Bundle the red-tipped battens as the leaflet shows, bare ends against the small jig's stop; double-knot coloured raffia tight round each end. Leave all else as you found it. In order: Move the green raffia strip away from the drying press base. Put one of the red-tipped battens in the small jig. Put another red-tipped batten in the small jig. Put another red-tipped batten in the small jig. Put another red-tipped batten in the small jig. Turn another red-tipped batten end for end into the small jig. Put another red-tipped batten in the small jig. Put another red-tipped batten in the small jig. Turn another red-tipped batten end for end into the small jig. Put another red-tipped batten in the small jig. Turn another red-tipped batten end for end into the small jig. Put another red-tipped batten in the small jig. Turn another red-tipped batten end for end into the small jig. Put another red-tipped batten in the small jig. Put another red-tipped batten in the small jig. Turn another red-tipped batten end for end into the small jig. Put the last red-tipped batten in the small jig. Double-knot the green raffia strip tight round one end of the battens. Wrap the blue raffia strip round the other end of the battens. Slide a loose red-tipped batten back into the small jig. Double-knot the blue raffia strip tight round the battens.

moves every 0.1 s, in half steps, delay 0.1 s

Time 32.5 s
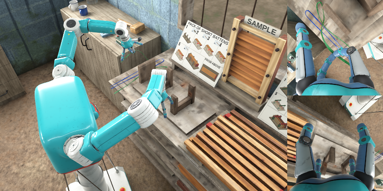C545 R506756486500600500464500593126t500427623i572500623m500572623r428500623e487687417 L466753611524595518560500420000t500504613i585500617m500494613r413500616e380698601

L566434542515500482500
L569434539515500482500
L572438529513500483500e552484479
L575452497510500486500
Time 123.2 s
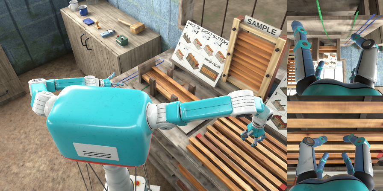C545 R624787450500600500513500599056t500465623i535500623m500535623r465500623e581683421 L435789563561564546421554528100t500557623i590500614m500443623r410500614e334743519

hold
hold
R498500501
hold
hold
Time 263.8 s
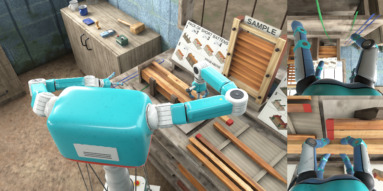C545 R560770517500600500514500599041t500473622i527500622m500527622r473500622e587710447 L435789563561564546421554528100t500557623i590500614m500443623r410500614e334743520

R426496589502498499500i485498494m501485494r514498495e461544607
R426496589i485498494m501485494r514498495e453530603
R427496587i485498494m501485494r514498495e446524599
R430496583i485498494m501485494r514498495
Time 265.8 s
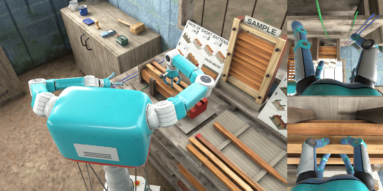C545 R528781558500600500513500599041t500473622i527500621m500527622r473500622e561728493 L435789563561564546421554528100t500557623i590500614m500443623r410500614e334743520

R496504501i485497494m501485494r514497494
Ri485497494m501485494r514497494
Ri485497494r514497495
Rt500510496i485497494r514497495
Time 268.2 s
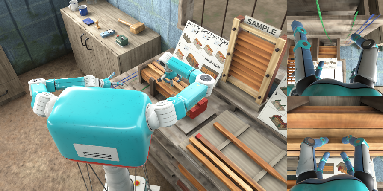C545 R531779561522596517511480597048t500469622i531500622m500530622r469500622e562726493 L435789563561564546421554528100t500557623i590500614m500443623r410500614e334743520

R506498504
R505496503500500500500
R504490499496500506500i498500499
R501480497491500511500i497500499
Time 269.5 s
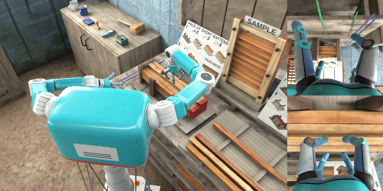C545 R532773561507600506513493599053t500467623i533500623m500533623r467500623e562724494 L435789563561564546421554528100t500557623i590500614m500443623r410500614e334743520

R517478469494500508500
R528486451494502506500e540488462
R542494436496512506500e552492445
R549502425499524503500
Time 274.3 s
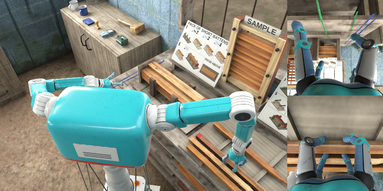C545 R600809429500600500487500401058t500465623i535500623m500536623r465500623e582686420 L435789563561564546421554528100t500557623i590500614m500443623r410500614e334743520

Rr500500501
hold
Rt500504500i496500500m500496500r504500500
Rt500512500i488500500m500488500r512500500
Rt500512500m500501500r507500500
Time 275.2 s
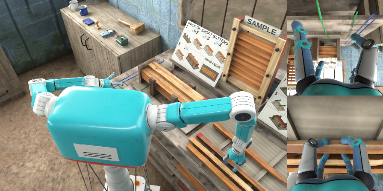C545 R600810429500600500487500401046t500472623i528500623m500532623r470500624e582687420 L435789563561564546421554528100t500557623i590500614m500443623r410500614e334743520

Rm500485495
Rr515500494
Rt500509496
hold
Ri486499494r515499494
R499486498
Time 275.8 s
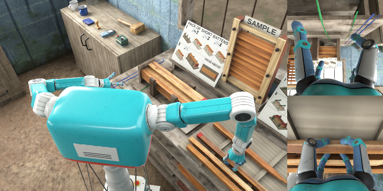C545 R600810429500600500487500401041t500473622i526500622m500528622r473500622e582687420 L435789563561564546421554528100t500557623i590500614m500443623r410500614e334743520

R499474498
R498458501
R499444503
R499432515500496500500t500509497i486499495r515499494
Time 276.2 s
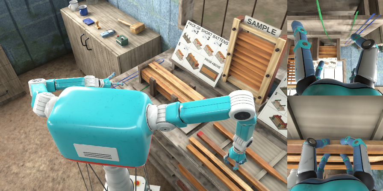C545 R600807429500600500487500401041t500473622i526500622m500528622r473500622e580683419 L435789563561564546421554528100t500557623i590500614m500443623r410500614e334743520

R497424530500492500500i486499495r515499494
R495420550500488500500i486498495r515498494
R496420564500480500500i486498495r515498494
R496430560500466500500i486498494r515498494
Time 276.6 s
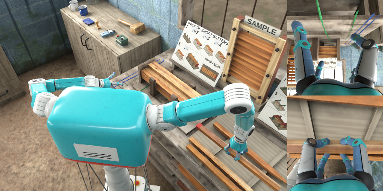C545 R599792434500600500491500400041t500473622i526500622m500528622r473500622e573671417 L435789563561564546421554528100t500557623i590500614m500443623r410500614e334743520

R498444545500454500500i486498494r515498494
R499458530500446500500i486498494r515498494
R500466521502444499500i486498495r515498494
R501470516503444501500i486498495r515497494
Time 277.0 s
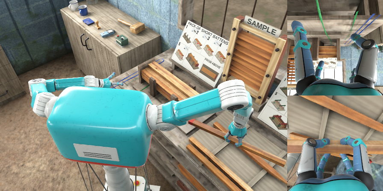C545 R599778446500600500524500403041t500473622i526500622m500528622r473500622e568666415 L435789563561564546421554528100t500557623i590500614m500443623r410500614e334743520

R499472517500446500500i486497495r515497494
R491478524500446500500i486497494r515497494
R479486532500444500500i486497494r515497494
R472492536500444500500i486497494r515497494
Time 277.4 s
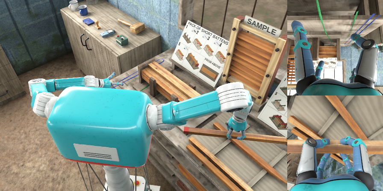C545 R599773450500600500558500418041t500473622i526500622m500528622r473500622e567666412 L435789563561564546421554528100t500557623i590500614m500443623r410500614e334743520

R469494540502444499500i486497495r515497494e512514498
R467496540502444499500i486497495r515497494
R467496540500446500500i486497495r515497494
R467496540500446500500i486496494r515496494
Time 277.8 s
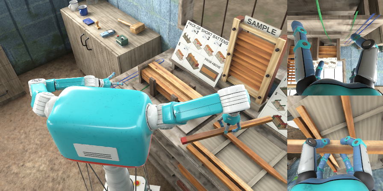C545 R592772459500600501589500454041t500473622i526500622m500528622r473500622e569668412 L435789563561564546421554528100t500557623i590500614m500443623r410500614e334743520

R467496542500444500500i486496494r515496494
R467496540500444500500i486496494r515496494
R467494540501446502500i486496494r515496494
R465494547502446499500i486496494r515496494
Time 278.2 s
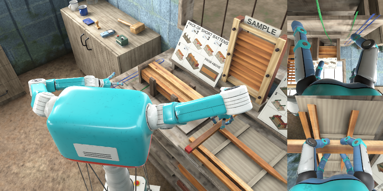C545 R585772469500600500600500495041t500473622i526500622m500528622r473500622e573671415 L435789563561564546421554528100t500557623i590500614m500443623r410500614e334743520

R461494557502444499500i486496494r515496494
R460494563500444500500i486496494r515496494
R459492568500446500500i486496494r515496494
R458492570500444500500t500510496i486496494r515496494
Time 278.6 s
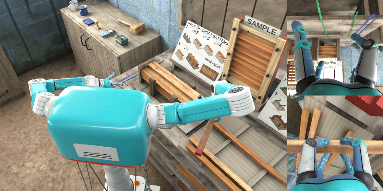C545 R577771481500600500593500536041t500473622i526500622m500528622r473500622e578679420 L435789563561564546421554528100t500557623i590500614m500443623r410500614e334743520

R458492570500444500500i486496494m500487495r515496494
R458492570502446499500i486496494r515496494
R456492571502446499500i486496494r515496494
R447492576500448500500i486496494r515496494
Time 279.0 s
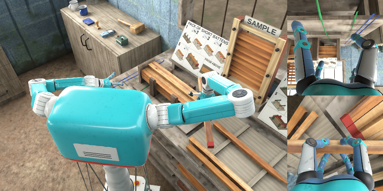C545 R568770497500600500570500571041t500473622i526500622m500528622r473500622e585693430 L435789563561564546421554528100t500557623i590500614m500443623r410500614e334743520

R436494582500454500500i486495495r515495494
R427494587500464500500i486495495r515495494
R421494588502472499500i486495494r515495494e478556614
R417496588502474499500i486495494r515495494
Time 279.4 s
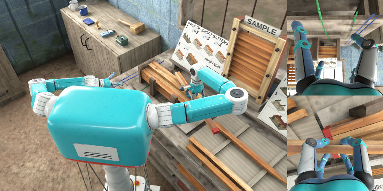C545 R555770515500600500542500591041t500473622i526500622m500528622r473500622e587710450 L435789563561564546421554528100t500557623i590500614m500443623r410500614e334743520

R416496586500474500500i486495494r515495494
R418496585500476500500i486495494r515495494
R421498582502478499500i486495495r515495494
R431504573502482499500i486495495r515495494
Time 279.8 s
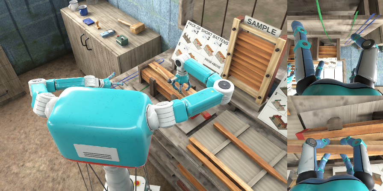C545 R537770535500600500523500597041t500473622i526500622m500528622r473500622e578719475 L435789563561564546421554528100t500557623i590500614m500443623r410500614e334743520

R444512560502488499500i486495495r515495494
R462518544500494500500i486495494r515495494
R476516529i486495494m500488496r515495494
R489506512i486495495r515495494
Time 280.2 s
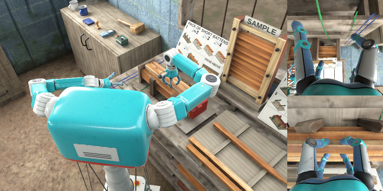C545 R526772548500600500514500599041t500473622i526500622m500528622r473500622e566723490 L435789563561564546421554528100t500557623i590500614m500443623r410500614e334743520

Ri486495495r515495494
R501496497i486495495r515495494
Ri486495495r515494494
R497500499t500511496i486494495r515494494
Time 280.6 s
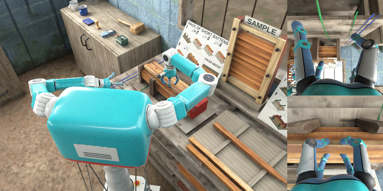C545 R524774551500600500514500599041t500473622i526500622m500528622r473500622e565724491 L435789563561564546421554528100t500557623i590500614m500443623r410500614e334744520

R490514507502498499500i486494494r515494494
R482530516i486494494r515494494
R486530515i486494494r515494494
R492520509i486494495r515494494
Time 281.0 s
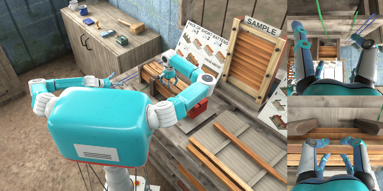C545 R522778553500600500513500599041t500474622i526500622m500528622r473500622e562726493 L435789563561564546421554528100t500557623i590500614m500443623r410500614e334743520

R496510501i486494495r515494494
R497504499i486494495r515494494
R498502501i486494495r515494494
R498502501i486494494r515494494
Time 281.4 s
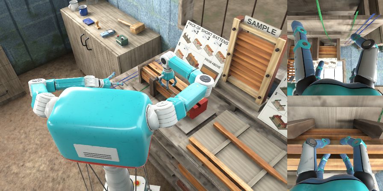C545 R521782554501600501513499599041t500474622i526500622m500528622r473500622e561728494 L435789563561564546421554528100t500557623i590500614m500443623r410500614e334743520

Ri486494494r515494494
Ri486494494r515494494
Rt500508497i490497496m500491497r512497496
Rt500503499i497498499m500497499r504498499
Rt500499500i501500500m500501500r499500500
Rt500498500i502500500m500502500r498500500
R497502499t500497500i503500500m500503500r498500500
hold
R499502498r499500500
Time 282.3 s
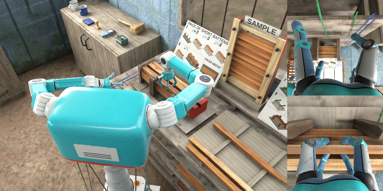C545 R521782554501600501513499599046t500471622i528500622m500530622r470500622e561728494 L435789563561564546421554528100t500557623i590500614m500443623r410500614e334744520

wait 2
R499494498509500489500
R501488497518500477500
R501484497523500474500m500499500
R504486499521500474500
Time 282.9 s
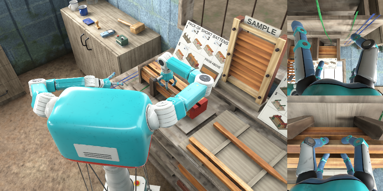C545 R521781555509599507512492599049t500470622i530500622m500532622r469500622e561727494 L435789563561564546421554528100t500557623i590500614m500443623r410500614e334744520

R513490506513500483500
R519494515
R519496515
R513496508i499500500
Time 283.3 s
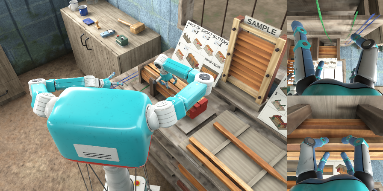C545 R524779556522596517511480597048t500469622i530500622m500531622r469500622e561725494 L435789563561564546421554528100t500557623i590500614m500443623r410500614e334743520

R506496504
R505496503t500501500
R502490499496500506500t500502500
R501480497491500511500
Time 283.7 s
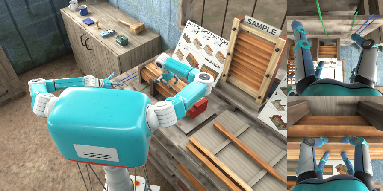C545 R525779557521596517510481598049t500468622i531500622m500531622r469500622e561725494 L435789563561564546421554528100t500557623i590500614m500443623r410500614e334743520

R502468499485500518500i497500499
R502464499483500520500
R500476500490500514500t500499501i502500501m500501501r499500501e499486503
R499490498496500506500t500497501i504500501m500502501r498500501
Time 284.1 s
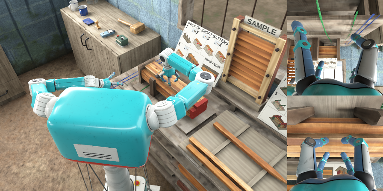C545 R525775558512599509512490599047t500470622i529500622m500531622r469500622e562723494 L435789563561564546421554528100t500557623i590500614m500443623r410500614e334743520

Rm500502501r498500501
Ri503500501
R499496498t500497500i503500500m500503500r497500500
R504486494497500505500i503500500
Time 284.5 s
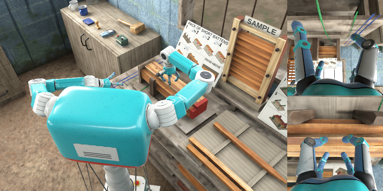C545 R525773557507600505512494599052t500468623i533500622m500532623r467500623e561722495 L435789563561564546421554528100t500557623i590500614m500443623r410500614e334743520

R513476487494500508500i502500500m500502500
R527478472492502509500
R542486459494502508500
R556496444497500505500
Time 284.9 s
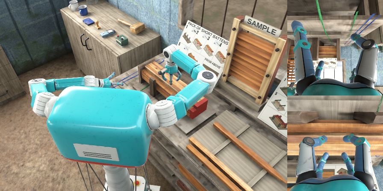C545 R528770555502600502513498599056t500465623i535500623m500535623r465500623e564720492 L435789563561564546421554528100t500557623i590500614m500443623r410500614e334743520

R568502432
R579502420
R587500411
R590498408498500501500
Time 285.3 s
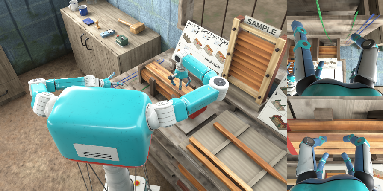C545 R542770540500600501513499599056t500465623i535500623m500535623r465500623e577719476 L435789563561564546421554528100t500557623i590500614m500443623r410500614e334743520

R589498406
R581504400
R570510391
R555518384
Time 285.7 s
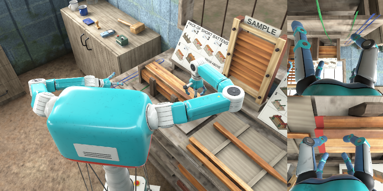C545 R561771519500600500513500599056t500465623i535500623m500535623r465500623e587711452 L435789563561564546421554528100t500557623i590500614m500443623r410500614e334743520

R541526380
R536528377
R536528377
R534528378e459412440
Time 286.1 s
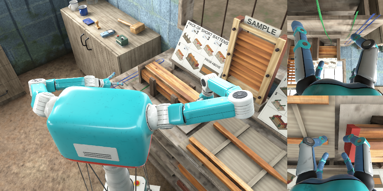C545 R571776493500600500513500599056t500465623i535500623m500535623r465500623e585692429 L435789563561564546421554528100t500557623i590500614m500443623r410500614e334743520

R534530378
R534528378
R532528376500502500500
R519528376
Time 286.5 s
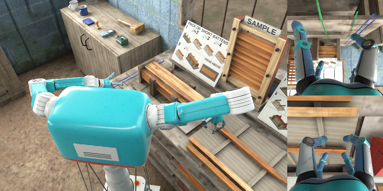C545 R578783466500600500513500599056t500465623i535500623m500535623r465500623e576675418 L435789563561564546421554528100t500557623i590500614m500443623r410500614e334743520

R508530374
R503528373
R501526374
R500518382
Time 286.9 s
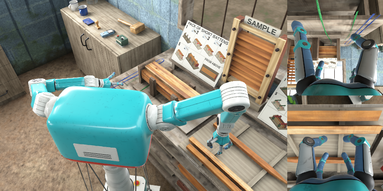C545 R580789442500600500513500599056t500465623i535500623m500535623r465500623e570668416 L435789563561564546421554528100t500557623i590500614m500443623r410500614e334743520

R505510391
R505504418
R502502461e495504472
Re501502496
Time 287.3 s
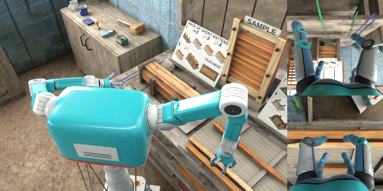C545 R580793416501600501513499599056t500465623i535500623m500535623r465500623e569668410 L435789563561564546421554528100t500557623i590500614m500443623r410500614e334743520

R500498500
hold
R502508493
R505528484
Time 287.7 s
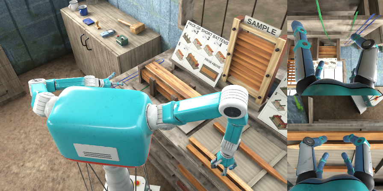C545 R580793415500600500513500599056t500465623i535500623m500535623r465500623e568668410 L435789563561564546421554528100t500557623i590500614m500443623r410500614e334743520

R510544478
R512548477500498500500
R509536482
R503516491e510518499
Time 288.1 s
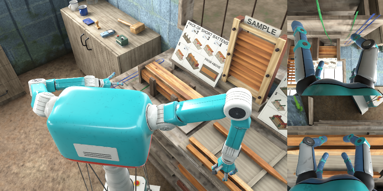C545 R582800411500600500513500599056t500465623i535500623m500535623r465500623e575676414 L435789563561564546421554528100t500557623i590500614m500443623r410500614e334743520

R501500496e500504494
Re499500496
hold
hold
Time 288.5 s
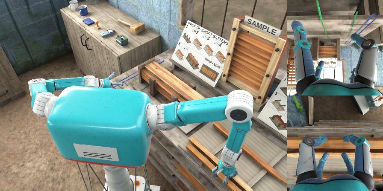C545 R582804409500600500512500599056t500465623i535500623m500535623r465500623e576678413 L435789563561564546421554528100t500557623i590500614m500443623r410500614e334743520

hold
R502512499e513514515
R503524501e520528523
R499522498e516526518
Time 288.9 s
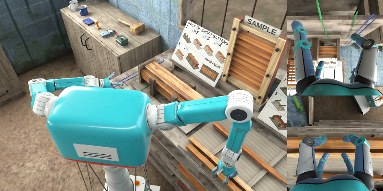C545 R582805410501600500512500599056t500465623i535500623m500535623r465500623e577679414 L435789563561564546421554528100t500557623i590500614m500443623r410500614e334743520

R497514497500502500500e512518511
R496510495
R497510497
hold
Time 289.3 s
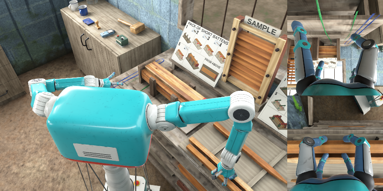C545 R582809409500600500513500599057t500465623i535500623m500535623r465500623e580684417 L435789563561564546421554528100t500557623i590500614m500443623r410500614e334743520

R499500498
hold
hold
Rt500508500i492500500m500501500
Rt500512500i489500500
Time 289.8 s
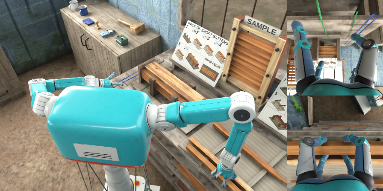C545 R582810409500600500513500599057t500465623i535500623m500535623r465500623e581685418 L435789563561564546421554528100t500557623i590500614m500443623r410500614e334743520

Rt500512500i489500500
Rt500499500i499500500m500497500r503500500
Rt500500498i496500498m500490498r510500498
Rt500505496i490500495m500482495r517500495
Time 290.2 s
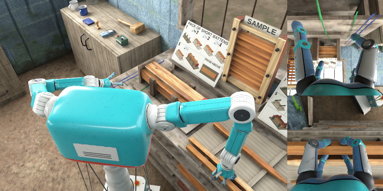C545 R582810409500600500513500599046t500476623i526500623m500536623r465500623e581685418 L435789563561564546421554528100t500557623i590500614m500443623r410500614e334743520

Rt500510495i485500493m500480493r520500493
Ri486500494m500484495r515500495
hold
hold
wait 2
